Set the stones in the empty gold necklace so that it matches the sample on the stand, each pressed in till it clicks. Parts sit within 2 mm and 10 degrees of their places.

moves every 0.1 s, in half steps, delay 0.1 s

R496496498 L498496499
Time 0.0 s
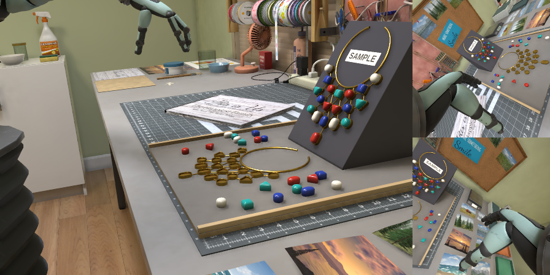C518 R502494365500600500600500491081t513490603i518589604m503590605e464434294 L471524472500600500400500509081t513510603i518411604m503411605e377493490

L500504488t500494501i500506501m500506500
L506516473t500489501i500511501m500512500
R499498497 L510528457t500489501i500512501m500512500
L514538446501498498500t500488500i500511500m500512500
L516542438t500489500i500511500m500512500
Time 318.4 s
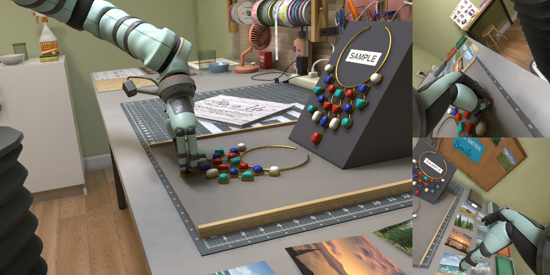C518 R502494365500600500600500491081t513490603i518589604m503590605e464435295 L482568417500600500467500594000t513468604i518457605m504454605e427501488

hold
Lm500504498
Lt500498499i500502499m500502499
Lt500501500i500499500m501500500
L498498499m500499500
L498496499t500502500i500498500m500498500
L498490499t500502500i500498500m500497500
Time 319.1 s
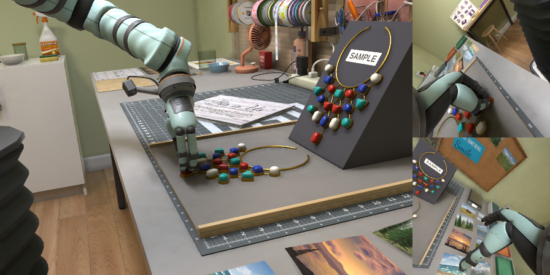C518 R502494365500600500600500491081t513490603i518589604m503590605e464434295 L482567418500600500467500594002t513468604i518455605m504453606e427500488

L496480498t500503500i500497500m500497500
L509474512t500507501i500491501m500492500
L531474540
L544480556i500493500
L549488561t500503500
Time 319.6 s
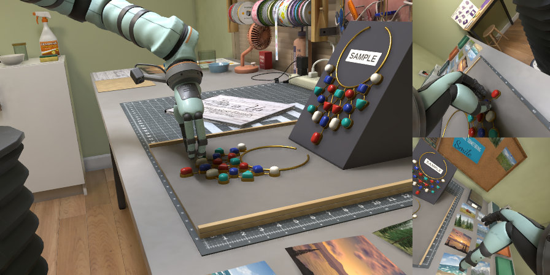C518 R502494365500600500600500491081t513490603i518589604m503590605e464434295 L486562424500600500467500594016t513475604i518447606m504445606e427496490

L536496547
L516498520
hold
L496498498
hold
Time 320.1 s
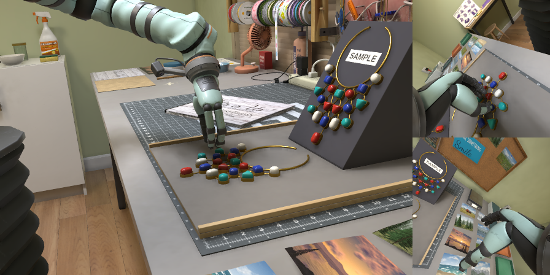C518 R502494365500600500600500491081t513490603i518589604m503590605e464434294 L493562432500600500467500594020t513477604i518444605m504444606e428495490

hold
hold
L487484507501492498500t500506500i500494500m500495499
L475468516501482498500t500512500i500489500m500489499
L462454523500476500500t500516500i500484500m500484500
L453448527500472500500t500516500i500485500m500485500
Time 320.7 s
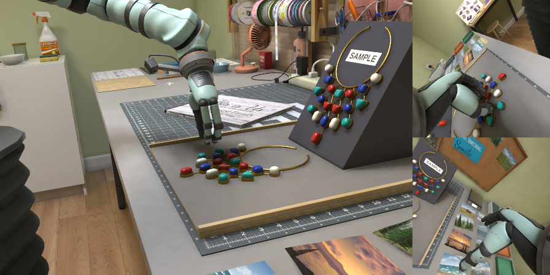C518 R502494365500600500600500491081t513490603i518589604m503590605e464434295 L491559434500600500460500592029t513481604i518439605m504440605e425490492

L451450530500470500500
L451456530499470502500
L451464523497472501500
L453472522497472501500
L462478527502470501500
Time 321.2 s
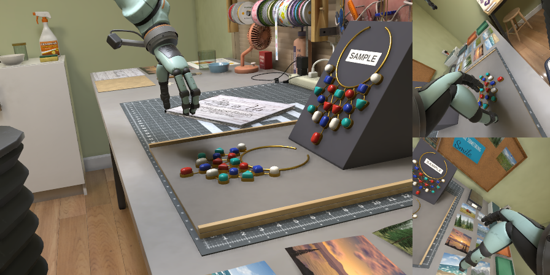C518 R502494365500600500600500491081t513490603i518589604m503590605e464434295 L477547442500600499437501577059t512497604i518425605m504425605e419454490

L468482528503470499500
L473488520500476500500
L483492511500484500500
L490496506
L496498500
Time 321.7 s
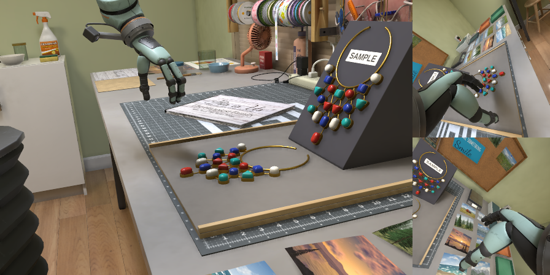C518 R502494365500600500600500491081t513490603i518589604m503590605e464434295 L470544448501600500420500560060t512497604i518425605m504425605e416441485

hold
hold
hold
hold
hold
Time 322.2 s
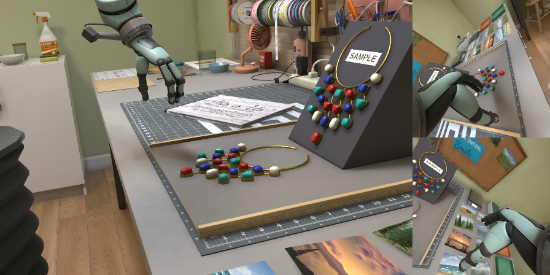C518 R502494365500600500600500491081t513490603i518589604m503590605e464434295 L470544448500600500420500560060t512497604i518425605m504425605e416441485

hold
hold
hold
hold
hold
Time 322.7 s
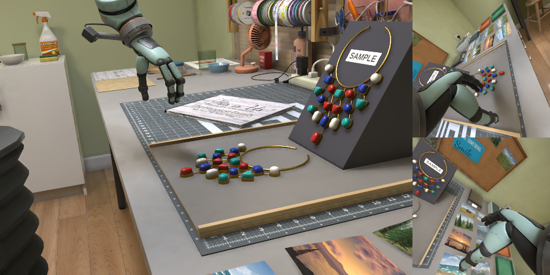C518 R502494365500600500600500491081t513490603i518589604m503590605e464434295 L470544448500600500420500560060t512497604i518425605m504425605e416441485

done
